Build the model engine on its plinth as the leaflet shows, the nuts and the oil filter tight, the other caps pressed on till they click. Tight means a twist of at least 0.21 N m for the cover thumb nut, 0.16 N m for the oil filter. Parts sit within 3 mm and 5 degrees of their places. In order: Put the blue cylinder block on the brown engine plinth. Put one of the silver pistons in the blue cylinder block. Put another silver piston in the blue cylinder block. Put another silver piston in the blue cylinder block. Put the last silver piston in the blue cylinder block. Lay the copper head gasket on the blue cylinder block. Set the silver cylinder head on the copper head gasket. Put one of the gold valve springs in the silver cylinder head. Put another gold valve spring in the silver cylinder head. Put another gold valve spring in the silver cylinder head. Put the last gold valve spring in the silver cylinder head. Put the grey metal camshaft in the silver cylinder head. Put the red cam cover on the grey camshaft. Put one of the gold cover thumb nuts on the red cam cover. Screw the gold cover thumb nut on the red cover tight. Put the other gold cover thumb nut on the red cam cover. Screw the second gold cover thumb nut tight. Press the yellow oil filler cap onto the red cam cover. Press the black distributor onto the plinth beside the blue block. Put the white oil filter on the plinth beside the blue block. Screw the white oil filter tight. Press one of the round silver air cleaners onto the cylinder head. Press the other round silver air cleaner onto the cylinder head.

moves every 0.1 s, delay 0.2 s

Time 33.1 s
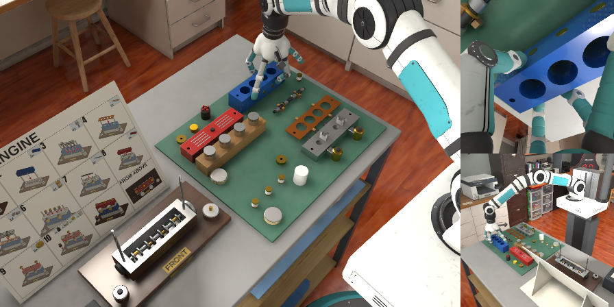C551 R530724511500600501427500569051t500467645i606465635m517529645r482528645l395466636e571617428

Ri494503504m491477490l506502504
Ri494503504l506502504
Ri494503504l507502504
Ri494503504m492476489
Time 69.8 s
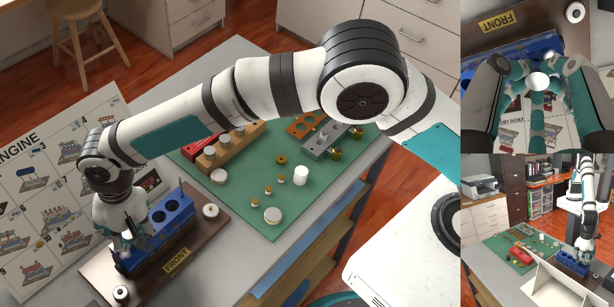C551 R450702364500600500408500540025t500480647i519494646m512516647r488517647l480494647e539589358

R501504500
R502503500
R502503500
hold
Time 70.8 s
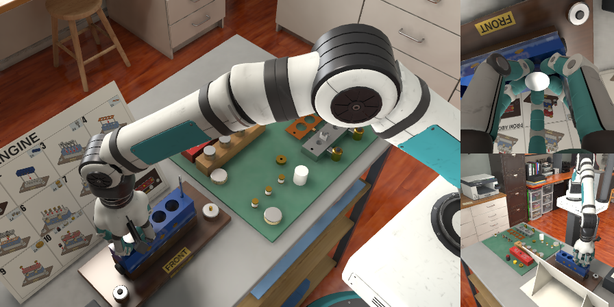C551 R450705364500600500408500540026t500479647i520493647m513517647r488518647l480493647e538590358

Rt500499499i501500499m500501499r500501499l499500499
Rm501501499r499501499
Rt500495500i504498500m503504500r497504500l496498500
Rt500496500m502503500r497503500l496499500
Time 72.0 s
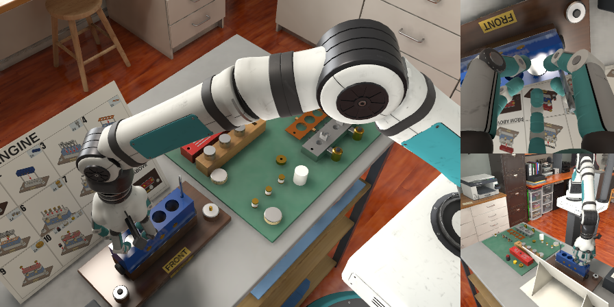C551 R450698364500600500408500540036t500474647i524492646m515521647r484521647l475492647e541587357

R501488500
hold
R502498500
hold
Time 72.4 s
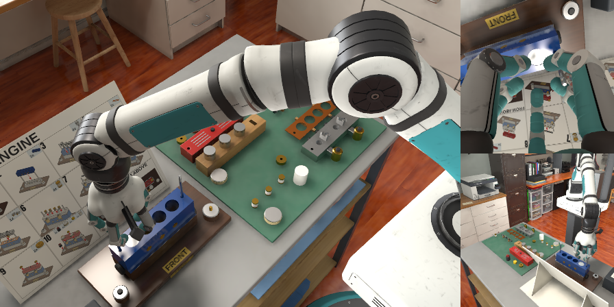C551 R450693364500600500408500540036t500474647i524492646m515521647r484521647l475492647e542585357

hold
R504490504t500499500i501500500m501501500r500501500
R508480510
R516475523
R525477535
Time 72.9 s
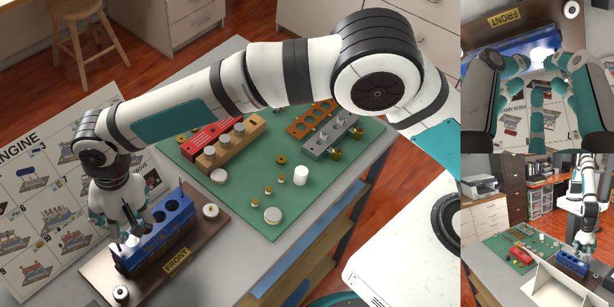C551 R451689366500600500408500540038t500473647i525492646m516522647r484522647l475492647e544583358

R531481545500501499500
R534485550
R536490553500501500500
R536494553
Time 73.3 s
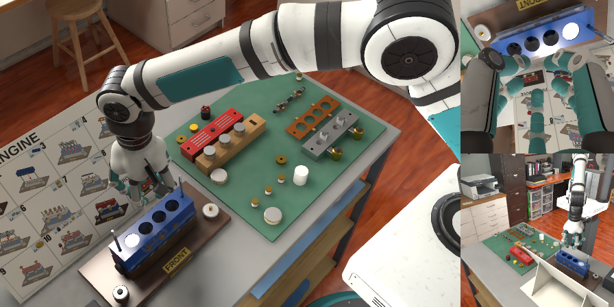C551 R465680387500600500409500541038t500473647i525492646m516522647r484522647l475492647e554575364

R536497553
R536500552
R536502553
R536504553
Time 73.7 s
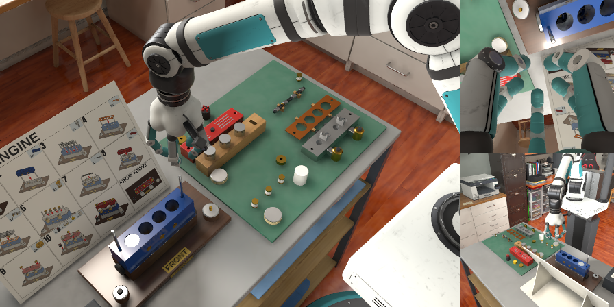C551 R478680408499600499409500541038t500473647i525492646m516522647r484522647l475492647e563571372

R536507552
R536510551
R535514551
R533519549
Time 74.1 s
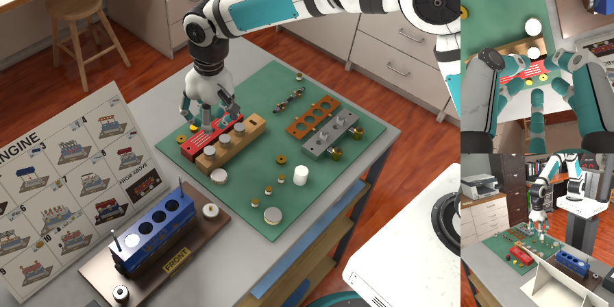C551 R493683430500600499409500541038t500473647i525492646m516522647r484522647l475492647e567571380

R529525542
R523528534
R515525521501502500500
R508520509
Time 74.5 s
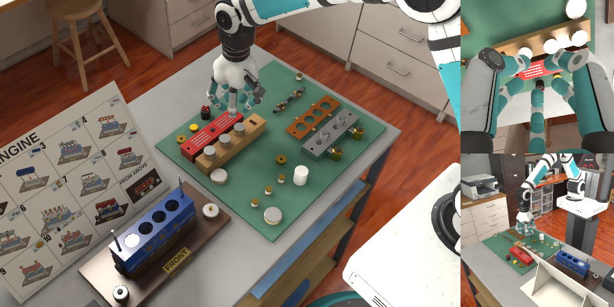C551 R505694449500600499409500541038t500473647i525492646m516522647r484522647l475492647e568575390

R503511501501502500500
hold
hold
hold
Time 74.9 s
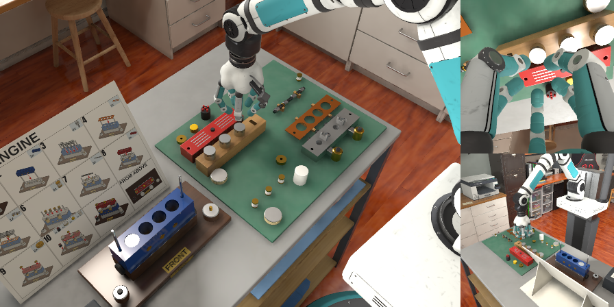C551 R507699451500600500410500544038t500473647i525492646m516522647r484522647l475492647e567578393

R501508501
R501517501
R501525500500499500500
R501527500
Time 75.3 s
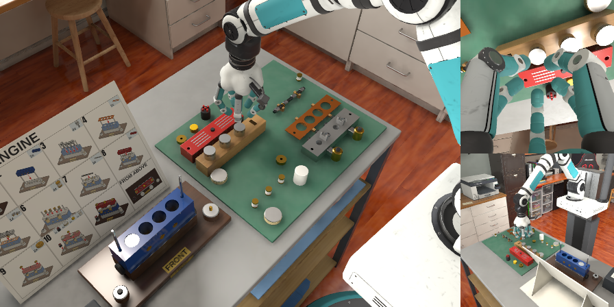C551 R507705452500600500410500544038t500473647i525492646m516522647r484522647l475492647e565579394

R502525499
R502519500
R502513500
R501510500
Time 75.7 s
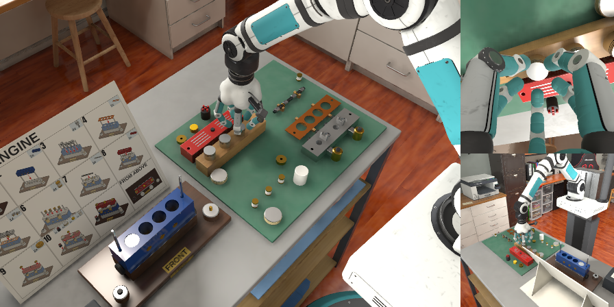C551 R507714452500600500410500543038t500473647i525492646m516522647r484522647l475492647e562584398

R501505500
hold
hold
Rt500504500i497501500m498497500r502497500l504501500
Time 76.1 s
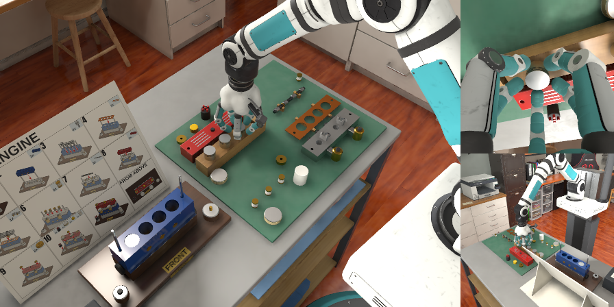C551 R507717452500600500410500543038t500473647i525492646m516522647r484522647l475492647e561585398

Rt500507500i494502500m496494500r504494500l508502500
Rt500510500i491503501m494492500r506491500l510503500
Rt500506499i493502500m497495499r503495499l506502499
Rt500502499i498501499m498498499
Rt500505496i493502495m495493495r505494495l508503495
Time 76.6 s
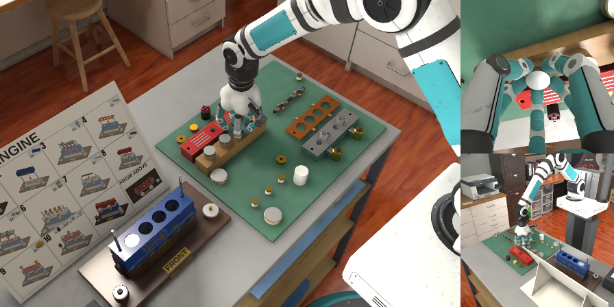C551 R507717452500600500410500543027t500479647i520493648m513518648r487518648l480494648e561585398

Rt500509495i488504493m492489493r508489493l513504492
Rt500511495i486505492m491487492r509488492l515505491
Rt500510495
hold
Rr508488493
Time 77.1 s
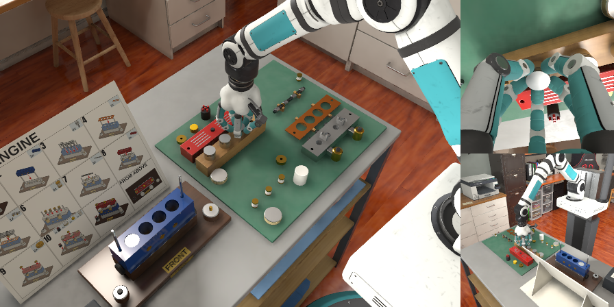C551 R507717452500600500410500543025t500480646i520494646m513517647r488517647l482494647e561585398

Rl514504493
hold
R501493500
R501483499
R501468498
R500453497
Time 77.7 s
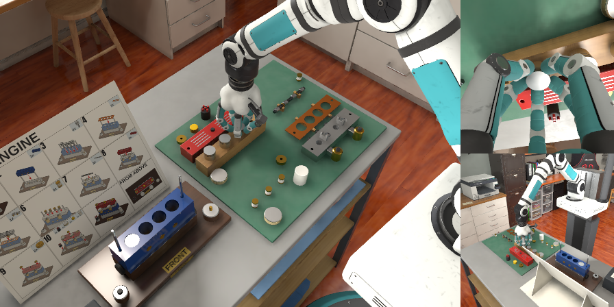C551 R507714452500600500410500543025t500480646i520494646m513517647r488517647l482494647e562584397

R496444492
R491442483
R484445473
R479451465
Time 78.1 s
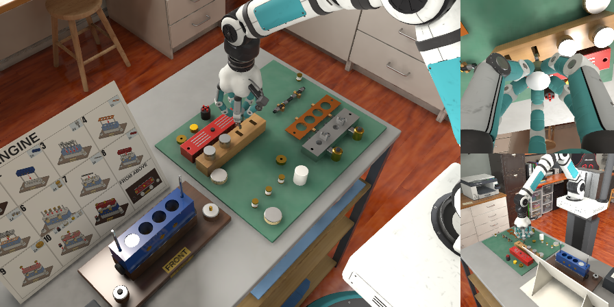C551 R505695449500600501410500543025t500480646i520494646m513517647r488517647l482494647e568574389

R475459458
R472466453500499500500
R470473450
R469479448m490488492
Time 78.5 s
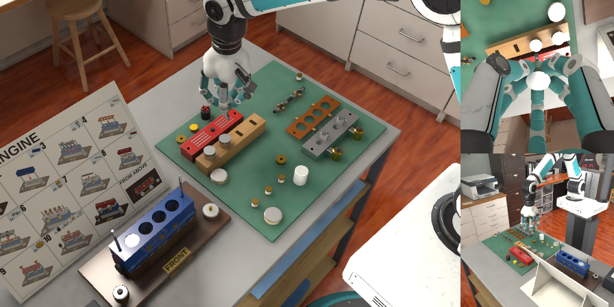C551 R495675433500600501410500543025t500480646i520494646m513517647r488517647l482494647e571568377

R468485447
R467489447
R467495446
R467500445
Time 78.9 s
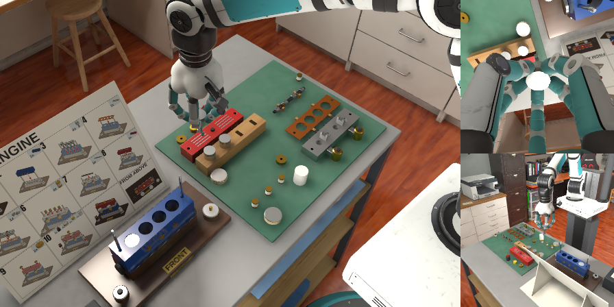C551 R479667407500600501409500542025t500480646i520494646m512517647r488517647l481494647e567568369

R468508446
R469515448
R472527453
R477538461
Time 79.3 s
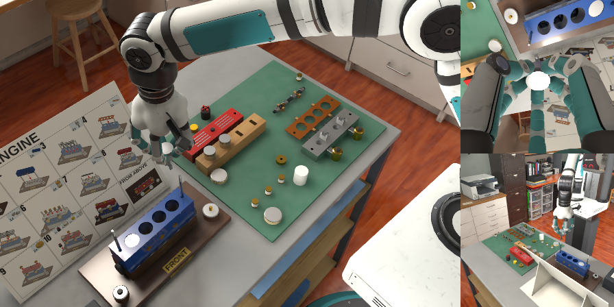C551 R466669387500600501409500542025t500480646i520494646m512517647r488517647l481494647e558572363

R484547474499499501500
R494551488499498501500
R500544497
R502531501500499501500
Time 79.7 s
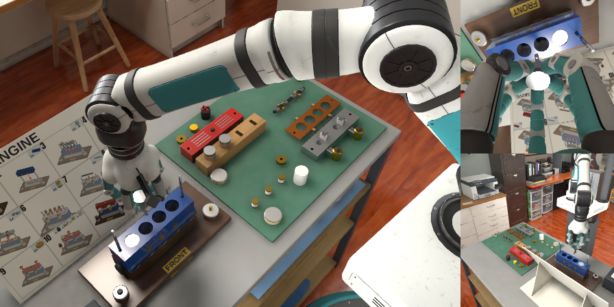C551 R456687372501600501409500541025t500480646i520494646m512517647r488517647l481494647e547581360

R502518501
hold
R502500500
hold
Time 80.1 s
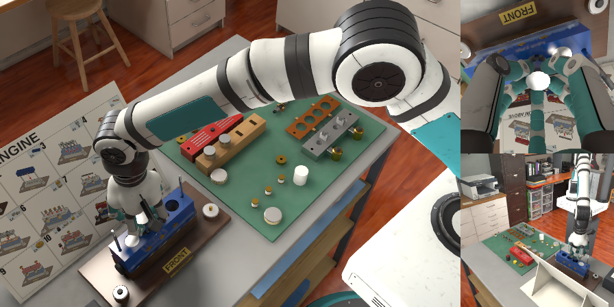C551 R456699372500600501408500540025t500480646i520494646m512517647r488517647l481494647e544584360

hold
R501500500
R502501500
R502502500499500500500
R502503500
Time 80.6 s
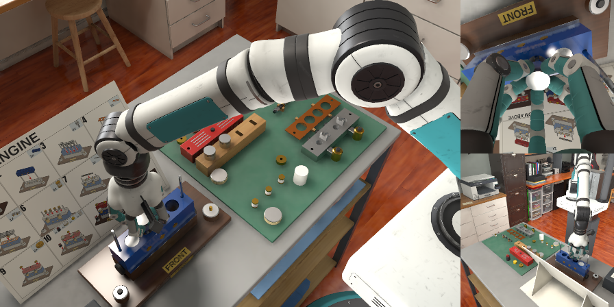C551 R456700372500600501408500540025t500480646i520494646m512517647r488517647l481494647e544584360

R502503500
R502502500
R502502500
R502503500
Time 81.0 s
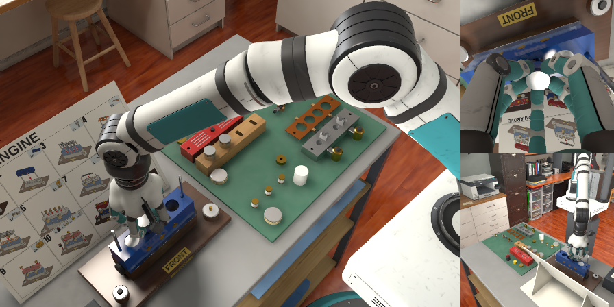C551 R457702372500600500408500540025t500480646i520494646m512517647r488517647l481494647e543585361

R501504500
R501504500
R501504500
R502504500
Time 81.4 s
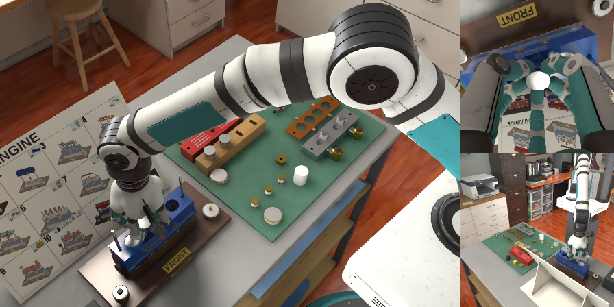C551 R457704372500600500408500540025t500480646i520494646m512517647r488517647l481494647e542586361

R502503500
hold
hold
hold
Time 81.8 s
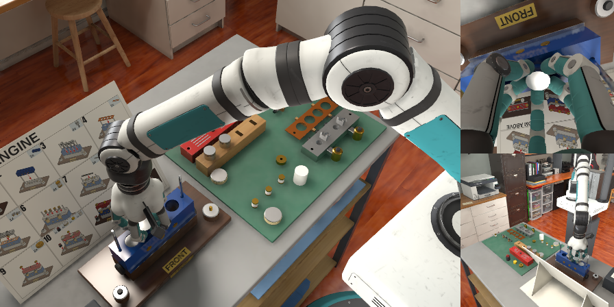C551 R457705372500600500408500540025t500480646i520494646m512517647r488517647l481494647e542586361

Rt500505498i493502497m495494497r504494497l507502497
Rt500500501i499500500m500499500r500499500l501500500
Rt500499500i501500500m500501500r500501500l499500500
Rm500501499
Rt500499499i501500499m500501499r500501499l499500499
Rr499501499
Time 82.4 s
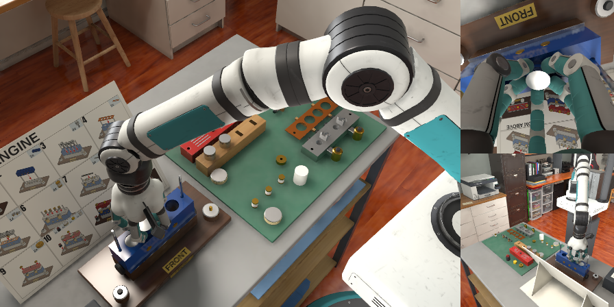C551 R457705372500600500408500540028t500479647i521493647m513518647r487518647l480493647e542586361

Rt500496500i504499500m502503500r497503500l496499500
hold
Ri502499500m501502500r499502500l496499500
hold
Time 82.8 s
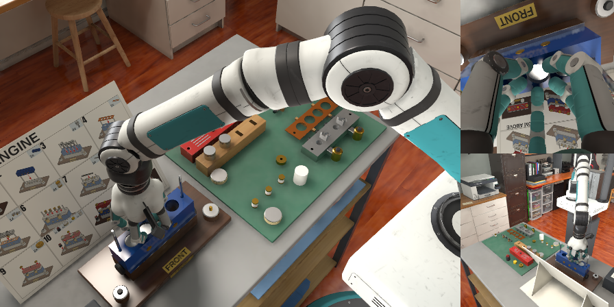C551 R457705372500600500408500540033t500476647i523493646m514520647r485520647l478493647e542586361

R501495500
R501488500
R502481499
R502475499
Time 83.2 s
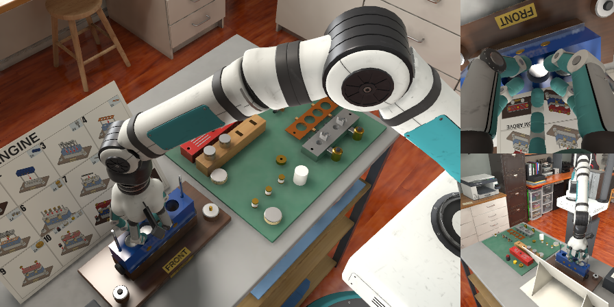C551 R457703372500600500408500540035t500475647i524492646m515521647r485521647l475492647e542585361

R502474500
R502480500
R501488500
R501495500
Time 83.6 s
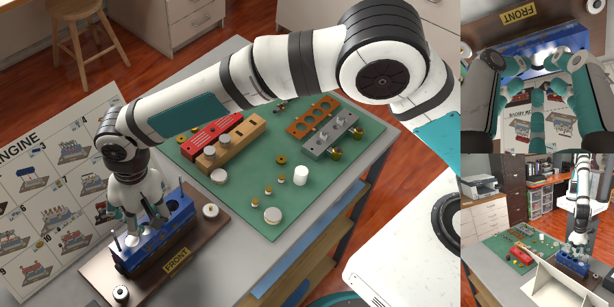C551 R457694372500600500408500540035t500475647i524492646m515521647r485521647l475492647e546582360

hold
hold
R503490503500499500500t500498500i501500500m501500500r499501500
R506481509500498500500
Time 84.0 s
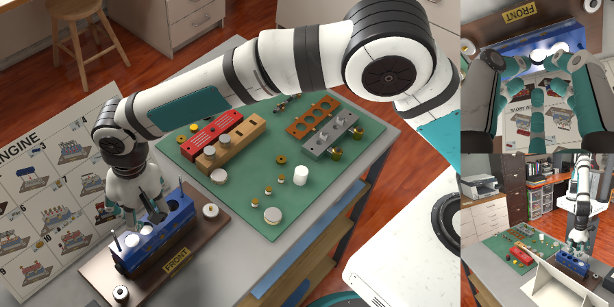C551 R457693372500600500408500540035t500475647i524492646m515521647r485521647l475492647e546581360

R513476521500494500500t500499500
R520477534500490500500
R525481545500487500500
R528486551501486500500
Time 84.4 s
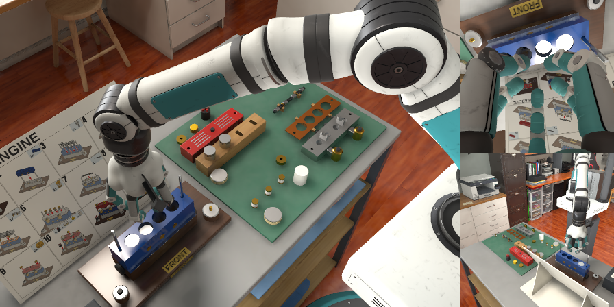C551 R461684380500600500405500532038t500473647i525492646m516521647r484522647l475492647e552577363

R529492553501485500500
R529497553500485500500
R530502554500485499500
R530507553501485499500
